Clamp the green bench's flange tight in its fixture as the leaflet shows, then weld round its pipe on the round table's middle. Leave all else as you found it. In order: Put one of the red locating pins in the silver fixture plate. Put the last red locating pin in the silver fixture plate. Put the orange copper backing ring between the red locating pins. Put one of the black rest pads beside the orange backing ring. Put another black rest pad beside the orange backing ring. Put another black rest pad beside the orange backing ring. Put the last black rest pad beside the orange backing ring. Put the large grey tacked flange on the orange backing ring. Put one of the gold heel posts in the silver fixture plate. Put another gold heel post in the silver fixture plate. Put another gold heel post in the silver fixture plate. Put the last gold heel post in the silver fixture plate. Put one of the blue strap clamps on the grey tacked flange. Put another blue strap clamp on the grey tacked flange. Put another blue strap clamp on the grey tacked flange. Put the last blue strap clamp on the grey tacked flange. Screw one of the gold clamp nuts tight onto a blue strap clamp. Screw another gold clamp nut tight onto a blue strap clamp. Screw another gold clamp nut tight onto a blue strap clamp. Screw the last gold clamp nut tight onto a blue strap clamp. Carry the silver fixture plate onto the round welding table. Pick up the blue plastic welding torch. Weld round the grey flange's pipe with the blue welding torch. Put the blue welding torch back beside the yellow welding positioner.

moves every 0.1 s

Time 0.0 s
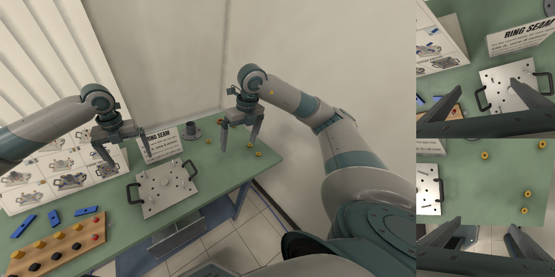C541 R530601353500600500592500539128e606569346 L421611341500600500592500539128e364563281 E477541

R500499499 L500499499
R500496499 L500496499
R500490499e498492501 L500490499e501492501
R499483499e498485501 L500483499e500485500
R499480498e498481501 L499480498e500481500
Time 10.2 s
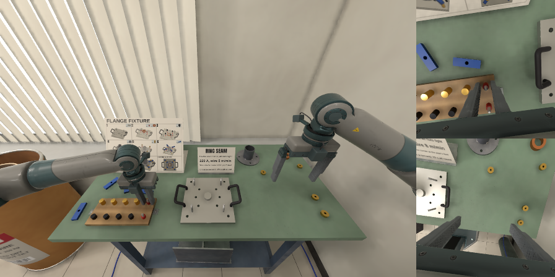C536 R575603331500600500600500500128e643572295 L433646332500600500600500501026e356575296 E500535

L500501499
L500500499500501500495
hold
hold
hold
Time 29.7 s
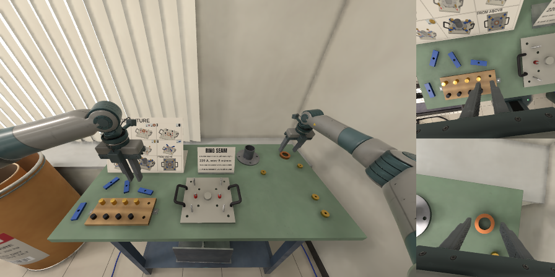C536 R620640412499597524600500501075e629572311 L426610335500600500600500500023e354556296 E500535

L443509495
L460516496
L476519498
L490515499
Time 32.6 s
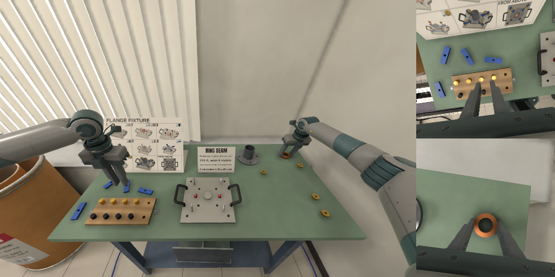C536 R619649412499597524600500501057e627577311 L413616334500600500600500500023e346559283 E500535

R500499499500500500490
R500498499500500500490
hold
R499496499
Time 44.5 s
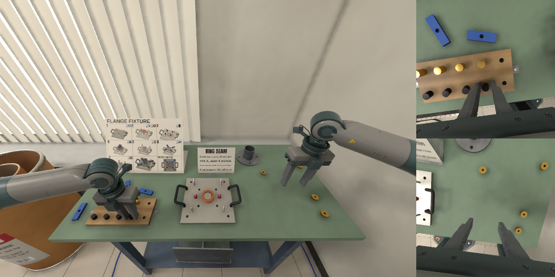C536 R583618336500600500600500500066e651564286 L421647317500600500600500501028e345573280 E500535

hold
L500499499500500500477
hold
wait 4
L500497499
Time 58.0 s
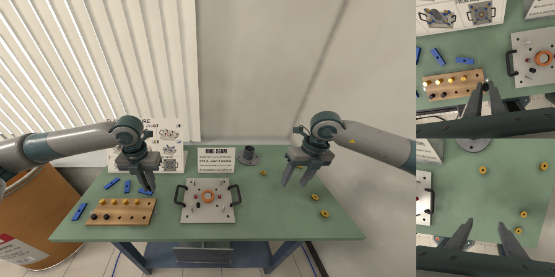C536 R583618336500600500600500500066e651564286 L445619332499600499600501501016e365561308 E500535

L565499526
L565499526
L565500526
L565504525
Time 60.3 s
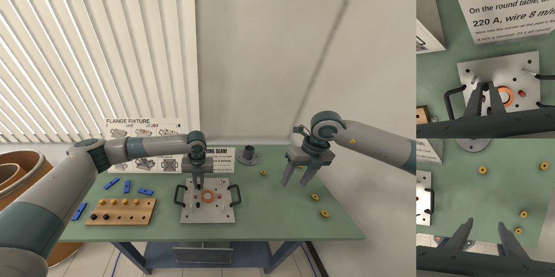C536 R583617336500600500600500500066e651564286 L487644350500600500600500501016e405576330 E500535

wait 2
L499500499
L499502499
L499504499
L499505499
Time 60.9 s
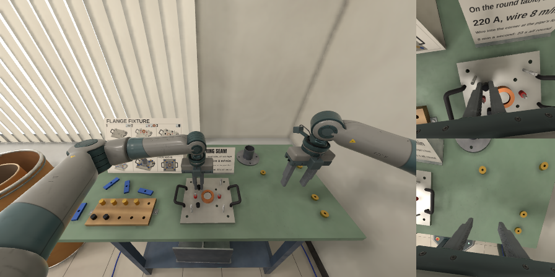C536 R583617336500600500600500500066e651564286 L487645350500600500600500501016e405576330 E500535

L499506499
L499506499
L499506499
L499506499
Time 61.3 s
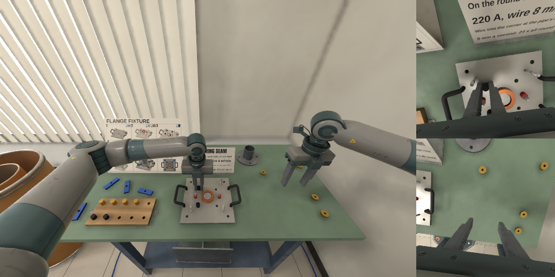C536 R583617336500600500600500500066e651564286 L487647350500600500600500501016e405578330 E500535

L499505499
hold
hold
L499499499
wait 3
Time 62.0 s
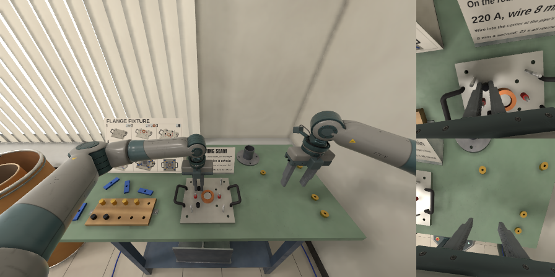C536 R583617336500600500600500500066e651564286 L487648350500600500600500501016e405578330 E500535

L499499499500500500515
L499499499500500500509
hold
hold
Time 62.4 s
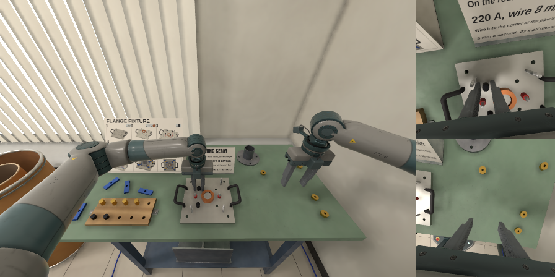C536 R583617336500600500600500500066e651564286 L487648350500600500600500501025e405578330 E500535

hold
L499500499
hold
L499493498
L499482498
L499466498
L497455498
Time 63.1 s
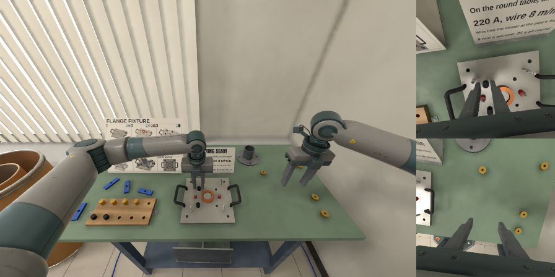C536 R583617336500600500600500500066e651564286 L487642350500600500600500501025e405576330 E500535

L486457495
L472467490
L455481484
L442491479
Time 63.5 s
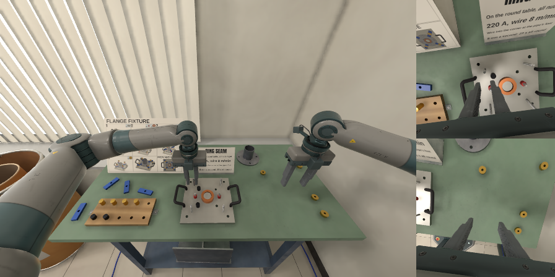C536 R583617335500600500600500500066e650564286 L478632347500600500600500501025e398570329 E500535

L435496476e439495470
L432499474500500500503
L431499474
L431499474
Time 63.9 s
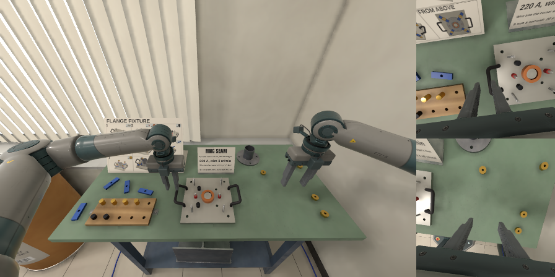C536 R583617336500600500600500500066e651564286 L457631339500600501600500501028e378569318 E500535

L431499474
L431499474499499500504
L431500474
L431500475
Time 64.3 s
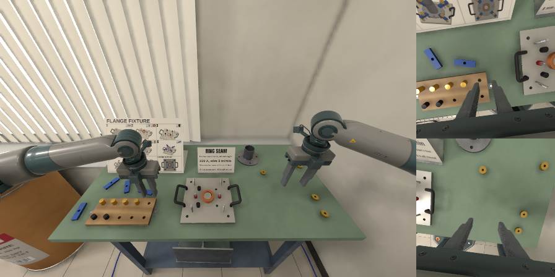C536 R583617336500600500600500500066e651564286 L436631332501600500600499501032e359568301 E500535

L431500475e453490437
L432499474e456487434
L432499474
L433499474
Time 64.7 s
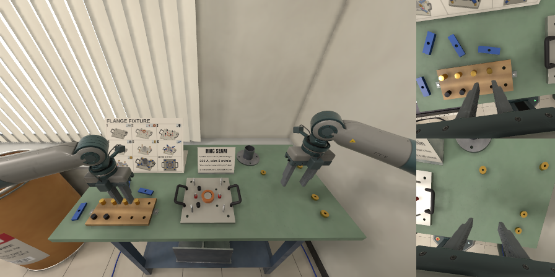C536 R583617336500600500600500500066e651564286 L414631324501600500600499501032e344564280 E500535

L437504476
L444509479
L459515485
L476518491
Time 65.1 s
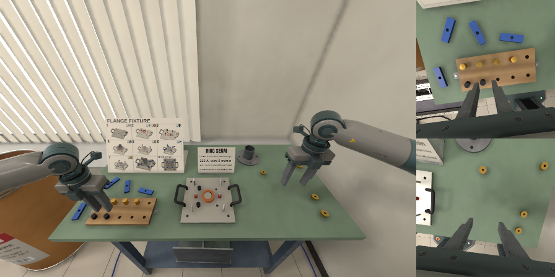C536 R583617336500600500600500500066e651564287 L398634318501600500600499501032e336562260 E500535

L489516495
hold
hold
hold
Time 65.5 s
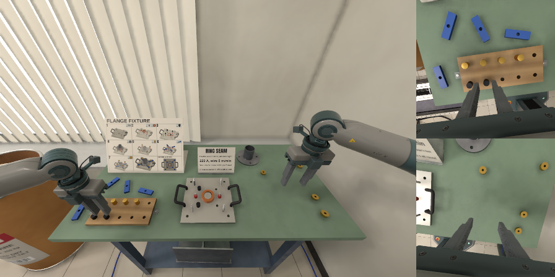C536 R583617336500600500600500500066e651564286 L396638317500600500600500501032e335562257 E500535

hold
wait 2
L502499500
hold
hold
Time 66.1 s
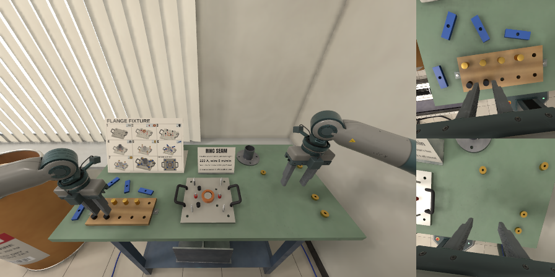C536 R583617336500600500600500500066e651564286 L396638317500600500600500501032e336562258 E500535

hold
hold
L501509499500500500497
L501518498
L501525498
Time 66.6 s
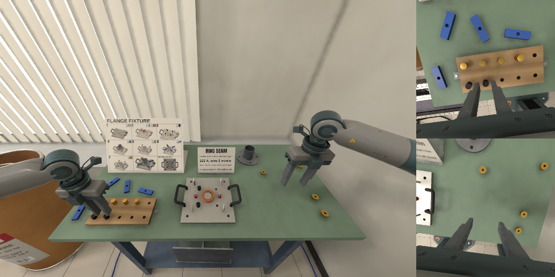C536 R583617336500600500600500500066e651564286 L396640317500600500600500501029e336563258 E500535

L501524498
L501517498501501500500
hold
L500503499501500500497
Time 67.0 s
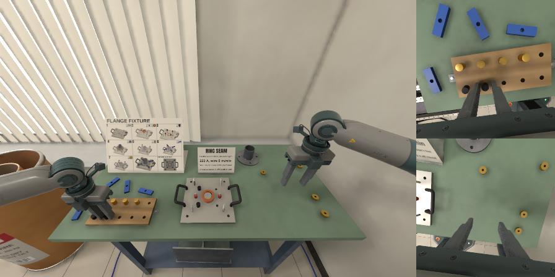C536 R583617336500600500600500500066e651564286 L397647317500600500600500501029e336565259 E500535

hold
L500499499500500500497
hold
L500499499500500500477
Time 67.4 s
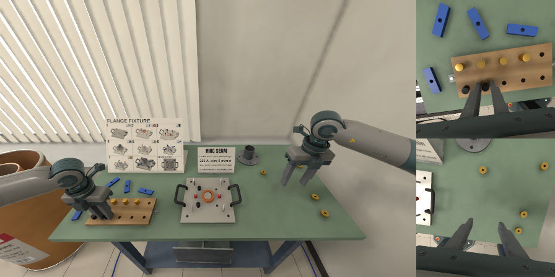C536 R583617336500600500600500500066e651564286 L396647317500600500600500501023e336565258 E500535

hold
hold
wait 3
L500494499
L500488499
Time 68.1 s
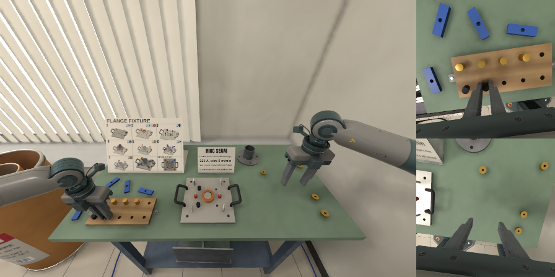C536 R583617336500600500600500500066e651564286 L396646317500600500600500501016e336565258 E500535

L501478500
L502468500
L511460500
L524455502e506492522
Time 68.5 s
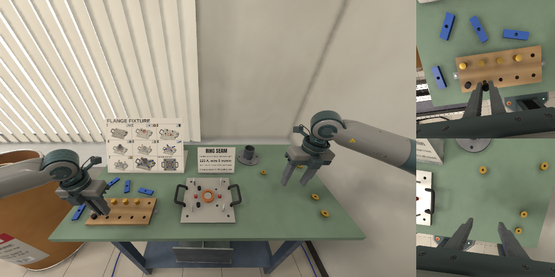C536 R583617336500600500600500500066e651564286 L398636317500600501600500501016e336563258 E500535

L541460504e513493541
L556472506e521500557
L565486506e527505566
L570494506e533508570
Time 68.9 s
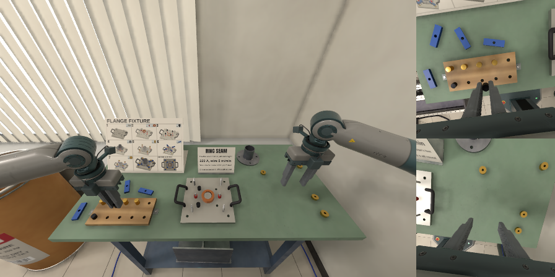C536 R583617336500600500600500500066e651564286 L415628319500600500600500501016e341562273 E500535

L571498506
L571498506
L571499506
L571499507
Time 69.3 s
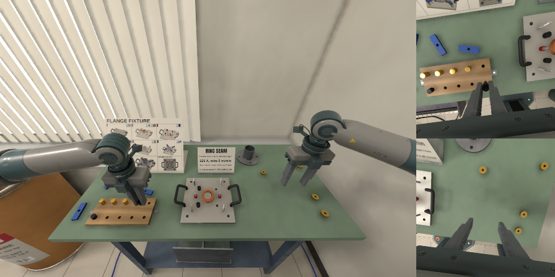C536 R583617336500600500600500500066e651564286 L437628322500600500600500501016e354565295 E500535

L571499507
L571499507
L571499506
L571499506e567503548
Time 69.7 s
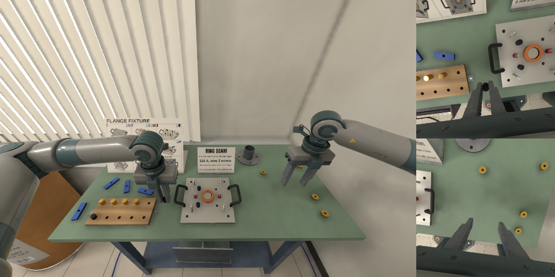C536 R583617336500600500600500500066e651564286 L460628324500600500600500501016e373567315 E500535

L571499506e568502543
L571499507e570502538
L571500507e572501534
L571499507e571502529
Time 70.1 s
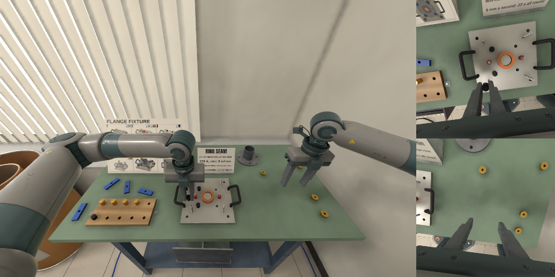C536 R583618336500600500600500500066e651564286 L482628327499600500600501501016e395568328 E500535

L569502507
L568507506
L559520505
L545535503
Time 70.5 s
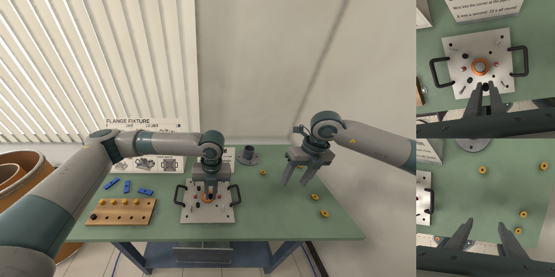C536 R583617336500600500600500500066e650564286 L503632329499600500600501501016e417570335 E500535

L528541502
L513538501
L504527500
hold
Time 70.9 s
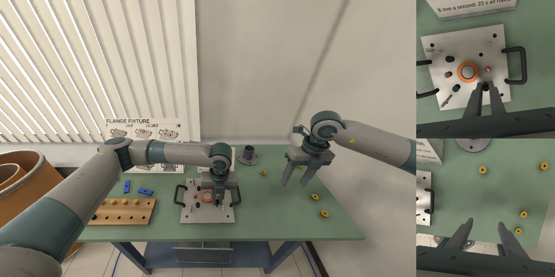C536 R583617336500600500600500500066e650564286 L508643330500600500600500501016e424578335 E500535

hold
hold
hold
hold
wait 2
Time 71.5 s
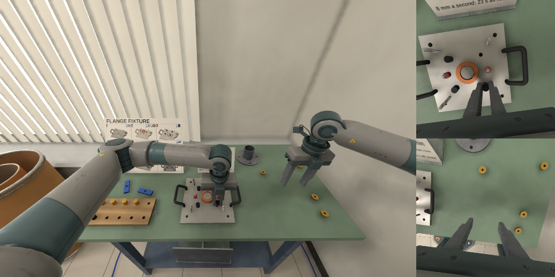C536 R583617336500600500600500500066e650564286 L508644330500600500600500501016e424579335 E500535

L498499499
hold
L497499499
hold
hold
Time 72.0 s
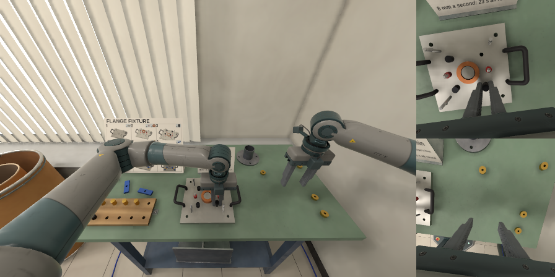C536 R583617336500600500600500500066e650564286 L508644330500600500600500501016e423579334 E500535

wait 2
L500500499
L500502499
L500505499
L499506499
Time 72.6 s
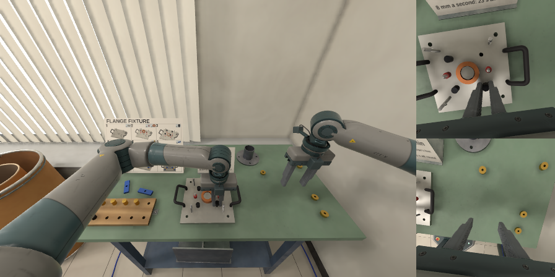C536 R583617336500600500600500500066e650564286 L508645330500600500600500501016e423579334 E500535

L499506499
L499506499
L499506499
L499506499
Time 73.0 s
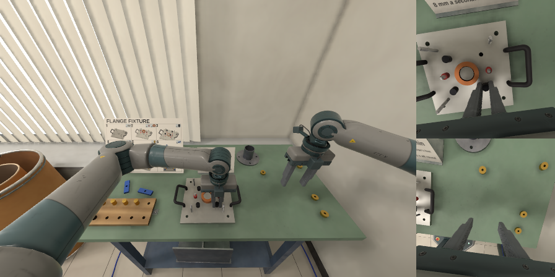C536 R583617336500600500600500500066e650564286 L508647330500600500600500501016e423581334 E500535

L499505499
hold
hold
L499499499
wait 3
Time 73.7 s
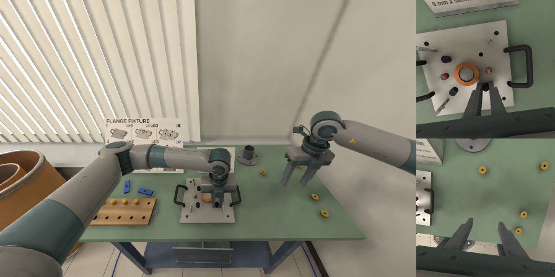C536 R583617336500600500600500500066e650564286 L508648330500600500600500501016e423581334 E500535

L499499499500500500515
L499499499500500500509
hold
hold
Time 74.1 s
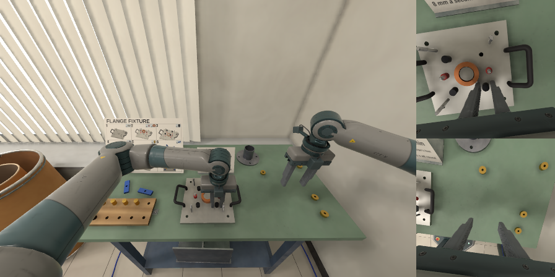C536 R583617336500600500600500500066e650564286 L508648330500600500600500501025e423581334 E500535

hold
L499500499
hold
L499493498
L499482498
L498466499
L496454499
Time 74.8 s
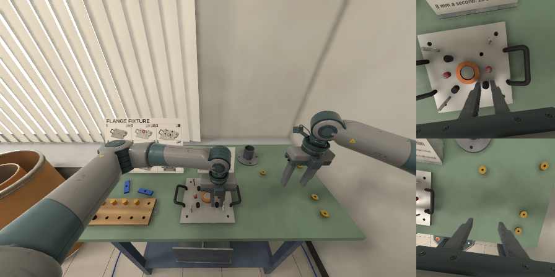C536 R583617336500600500600500500066e650564286 L508644330500600500600500501025e423579334 E500535

L483457498
L467468496
L449482494
L436491493
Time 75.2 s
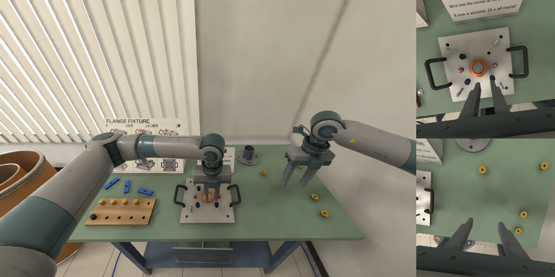C536 R583617336500600500600500500066e650564286 L500632329500600500600500501025e415572334 E500535

L429497492
L426499491500500501503
L425500491e428494469
L425499491
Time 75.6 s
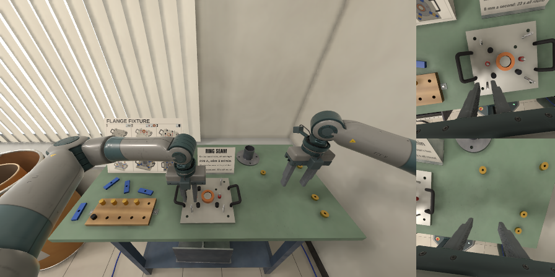C536 R583617336500600500600500500066e651564286 L478632327500600501600500501028e393572327 E500535

L425499491
L425499491
L424499491
L424500491499500500503
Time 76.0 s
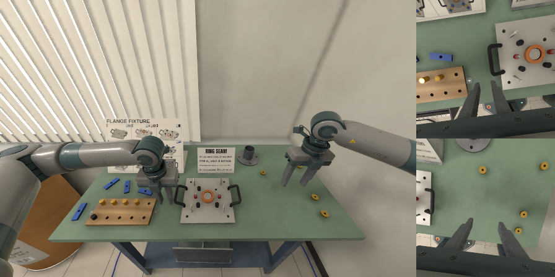C536 R583618336500600500600500500066e651564286 L454632324500600501600500501028e370570312 E500535

L424500491
L425500491499500501504
L425499491500500501500
L425499492500500501506
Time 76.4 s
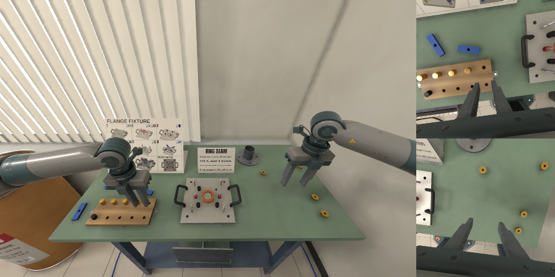C536 R583618336500600500600500500066e651564286 L430632322500600500600500501032e351567291 E500535

L425499492
L426499492
L426499491
L426499491
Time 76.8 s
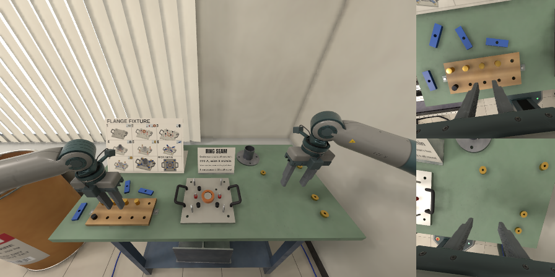C536 R583618336500600500600500500066e651564286 L407632320500600500600500501034e339564268 E500535

L431503492
L438508492
L455515494
L472519496
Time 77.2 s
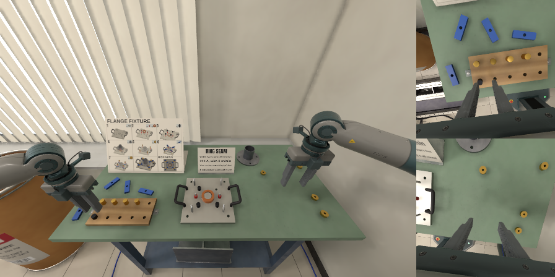C536 R583617336500600500600500500066e651564286 L387634318500600500600500501034e334560251 E500535

L487516498
hold
hold
hold
